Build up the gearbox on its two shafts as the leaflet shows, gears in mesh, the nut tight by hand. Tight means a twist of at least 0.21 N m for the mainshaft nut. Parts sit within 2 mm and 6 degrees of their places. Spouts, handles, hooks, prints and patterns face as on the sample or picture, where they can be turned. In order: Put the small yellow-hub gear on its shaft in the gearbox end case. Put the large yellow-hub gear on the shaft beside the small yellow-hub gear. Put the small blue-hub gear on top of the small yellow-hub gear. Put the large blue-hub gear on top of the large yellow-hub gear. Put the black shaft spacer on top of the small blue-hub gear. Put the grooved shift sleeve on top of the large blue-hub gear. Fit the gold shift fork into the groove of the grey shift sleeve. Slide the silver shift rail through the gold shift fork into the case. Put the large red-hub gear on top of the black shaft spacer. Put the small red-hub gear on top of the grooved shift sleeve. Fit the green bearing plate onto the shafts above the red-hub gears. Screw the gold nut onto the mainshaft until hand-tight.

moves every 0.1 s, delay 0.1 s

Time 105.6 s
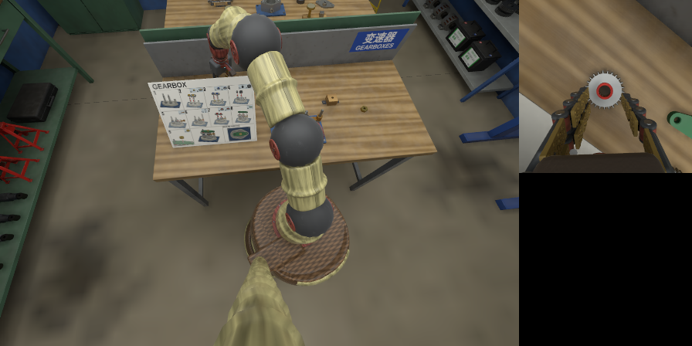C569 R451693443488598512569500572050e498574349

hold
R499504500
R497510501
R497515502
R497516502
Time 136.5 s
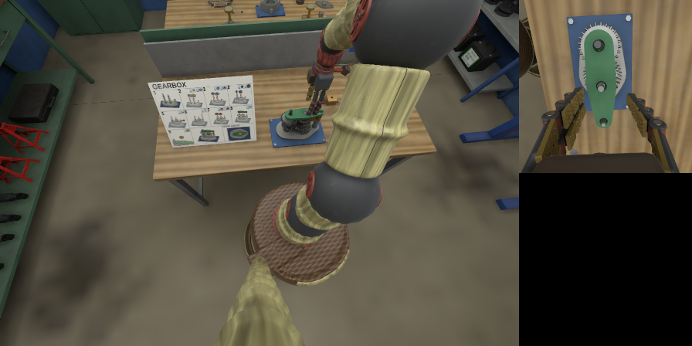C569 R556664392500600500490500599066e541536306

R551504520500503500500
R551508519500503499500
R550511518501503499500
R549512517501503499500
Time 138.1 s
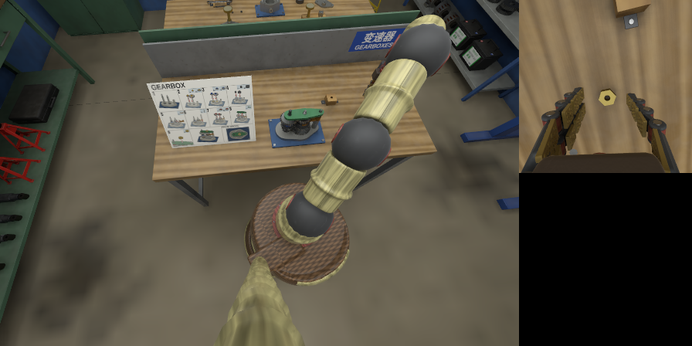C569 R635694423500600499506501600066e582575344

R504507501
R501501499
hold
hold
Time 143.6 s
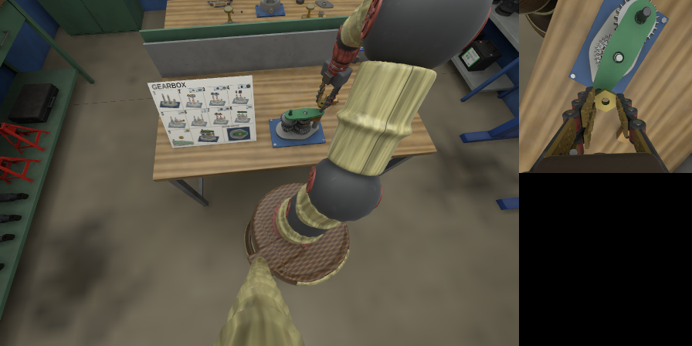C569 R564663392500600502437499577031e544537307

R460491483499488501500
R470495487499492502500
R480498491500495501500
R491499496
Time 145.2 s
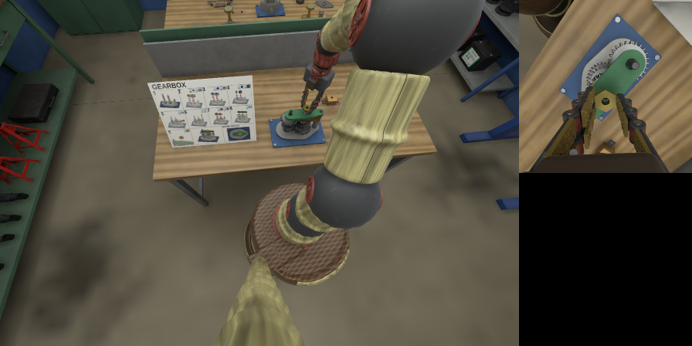C569 R550665388499600500425499566031e539535303

R499505499
R500505499
hold
hold
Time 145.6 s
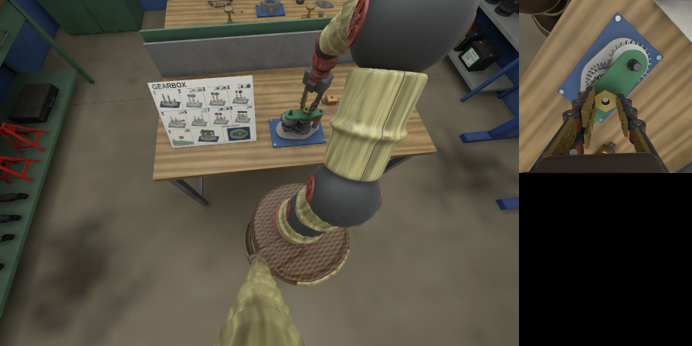C569 R550668389499600500425499566031e540536305

hold
hold
R499501499
R499503499
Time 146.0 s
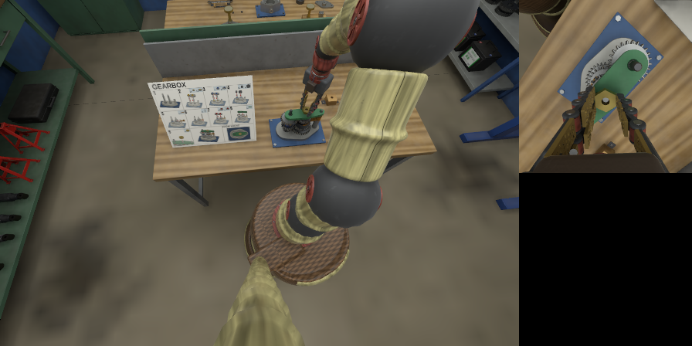C569 R550668389499600501425499566031e540536305

R500502499
R500501499500504500500
R500501499500523500500
R500501499500544500500
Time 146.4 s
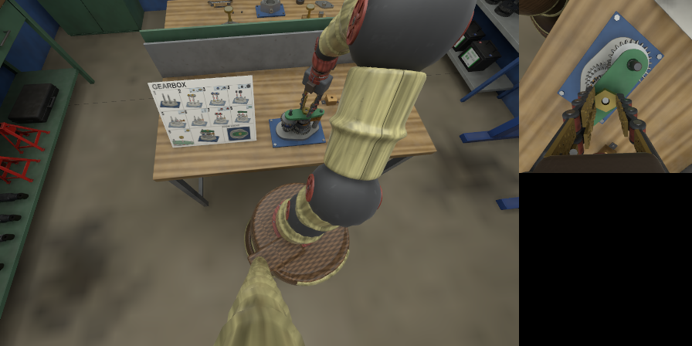C569 R551669389499600500429499571031e540536306

R500501499500554500500
R500501499500556500500
R500501499500556501500
R500501499500556501500
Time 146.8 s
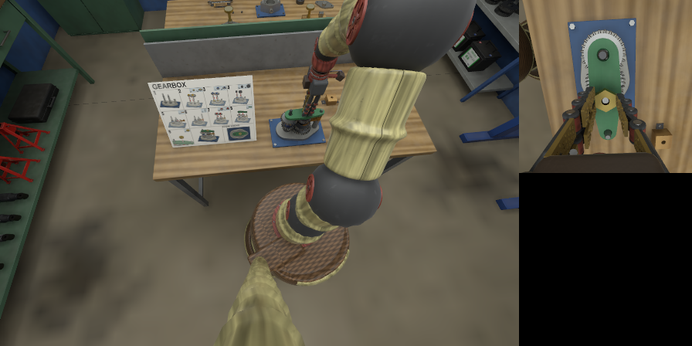C569 R550669389500600501500499600031e540536306

R500501499500556501500
R500501499500557501500
R500501499499557501500
R500501499500556501500
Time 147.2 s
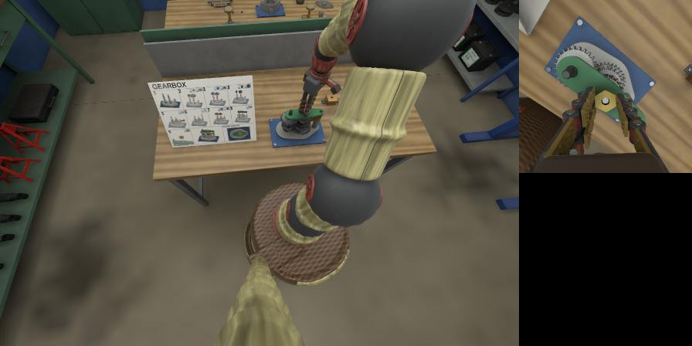C569 R551669389500600501575500566031e540536306

R500501498500556501500
R500501498500556501500
R500501498500556501500
R500501498500557501500
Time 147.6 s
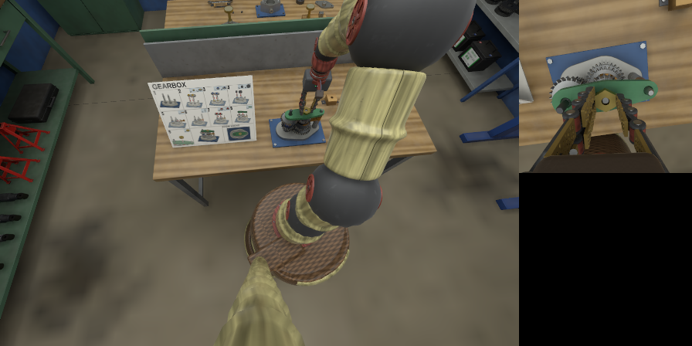C569 R551669389500600501599500490031e540536306

R500501498500557501500
R500501498500556501500
R500501498500556501500
R500501498500556501500
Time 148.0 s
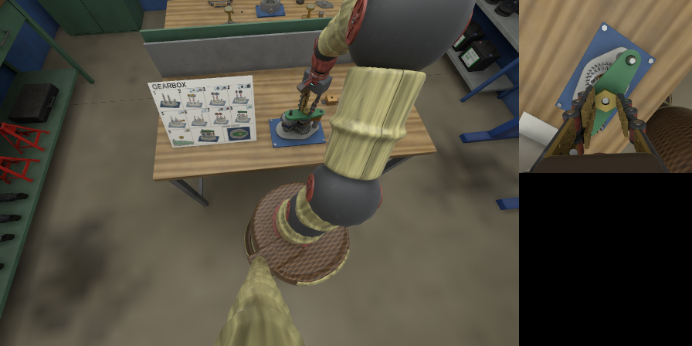C569 R551669389500600500559500419031e540536306

R500501498500556501500
R500501498500557501500
R500501498500557501500
R500501498500556501500
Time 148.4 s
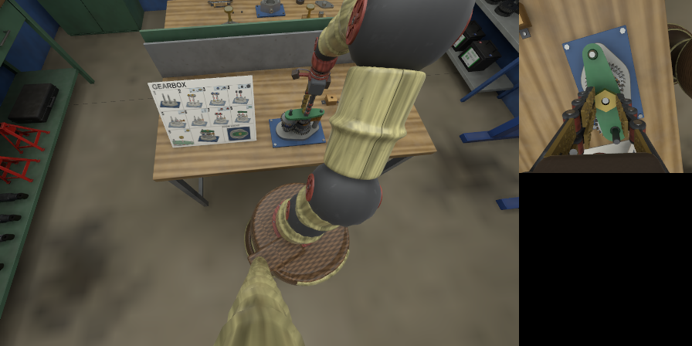C569 R551669389500600500479500402031e540537306

R500501498500556501500
R499501499500556501500
R499501499500556500500
R500501499500553500500
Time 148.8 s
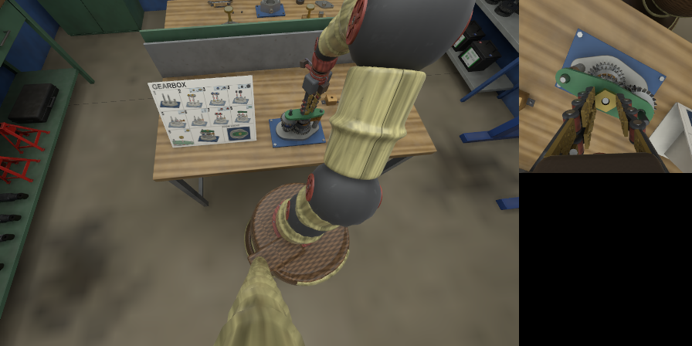C569 R550669389500600500414500450031e540537306

R500501499500534501500
hold
hold
hold
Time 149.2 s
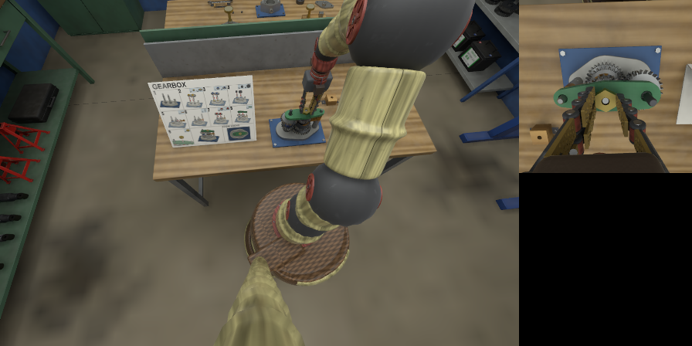C569 R551669389500600500401500487031e540537306

R500501499500501500512
hold
hold
hold
hold
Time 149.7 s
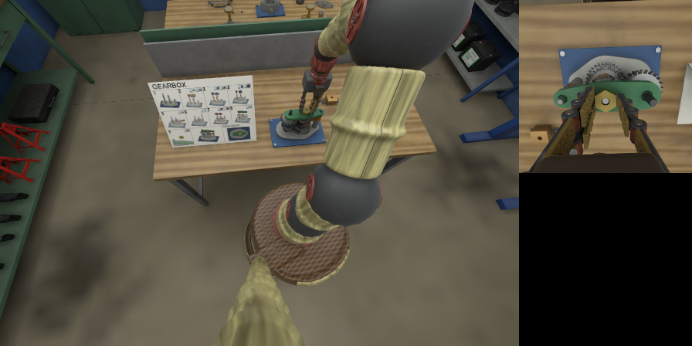C569 R551670389500600500401500488036e540537307

hold
hold
R499498498
hold
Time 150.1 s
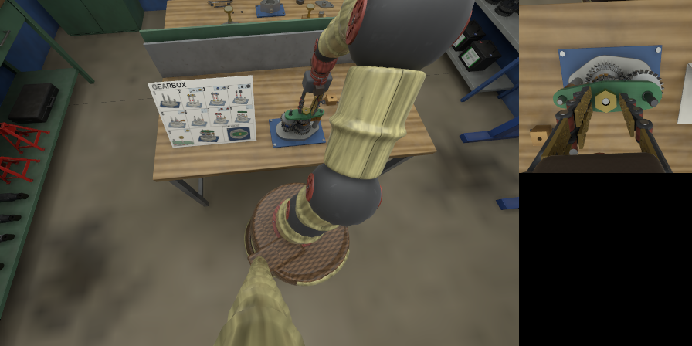C569 R551670389500600500401500488043e540537306

hold
hold
R500498499501477500500
R500498499501455500500
R500498498500447500500
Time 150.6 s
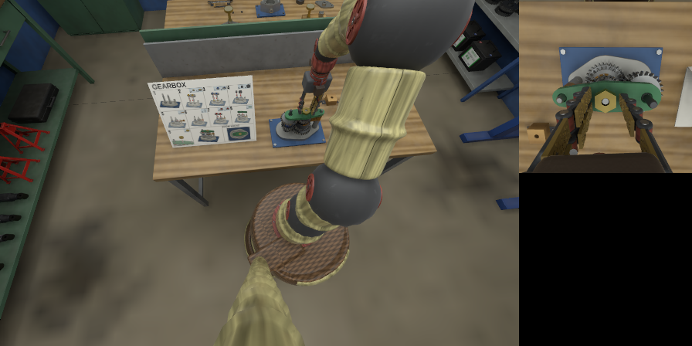C569 R550670389499600500403500475043e540537306

R499498498500447500500
R499498499500447500500
R500498499500447500500
R500498499501446500500
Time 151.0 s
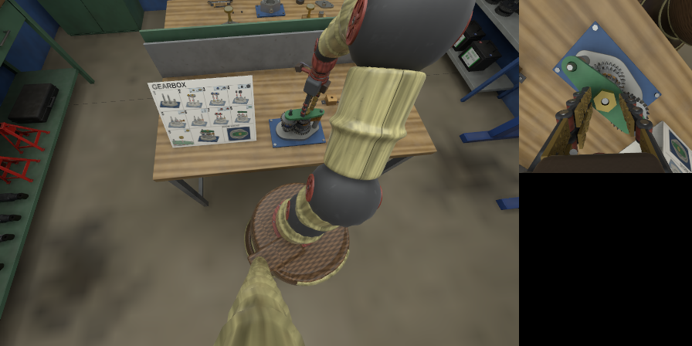C569 R550670389499600500450500413043e540537306

R500499499501446500500
R500498498500447500500
R500498498500447499500
R500498499501447500500
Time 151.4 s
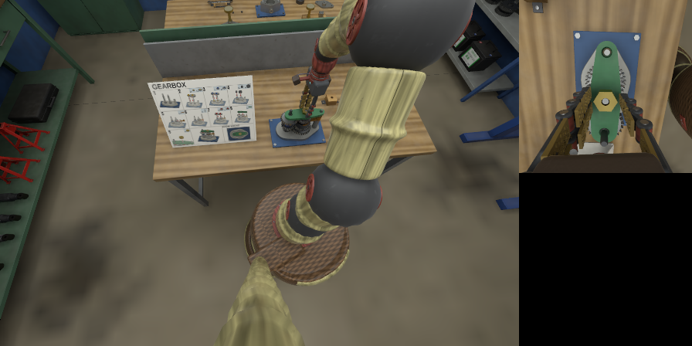C569 R550670389499600500528500404043e540537306

R499499499501447500500
R500498499500447500500
R500498498500446499500
R500498499501446500500
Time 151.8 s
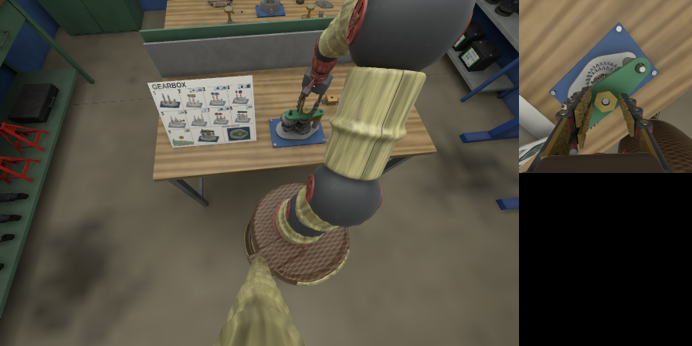C569 R550670389499600500589501454043e540537306

R499498498501447500500
R500498498500447499500
R500499499500447499500
R499499500500447500500
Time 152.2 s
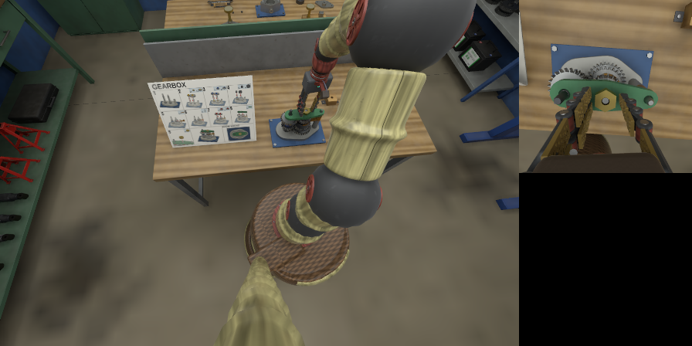C569 R551669389499600500595501532043e540537306

R499498499501447500500
R500498498501446500500
R500498498500446500500
R500498499500447500500
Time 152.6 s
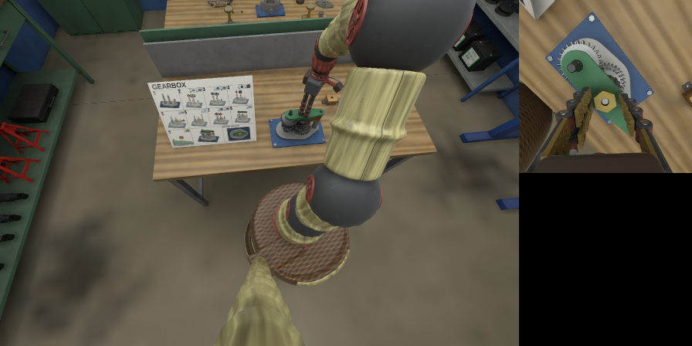C569 R550670389499600500542500591043e540537306

R500498499501447500500
R500498498501447500500
R500498498501450499500
R499498499500469499500
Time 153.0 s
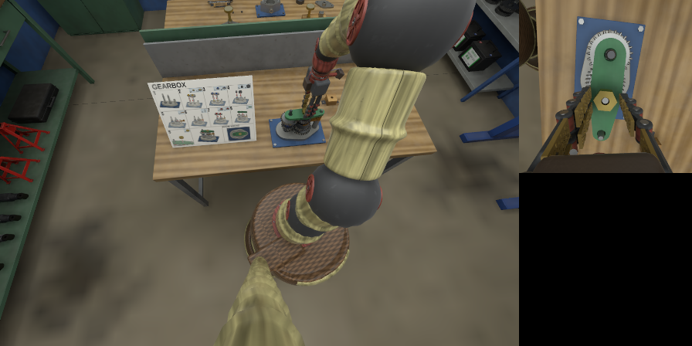C569 R551669389499600500464499593043e540537306

R499498499500489500500
hold
hold
hold
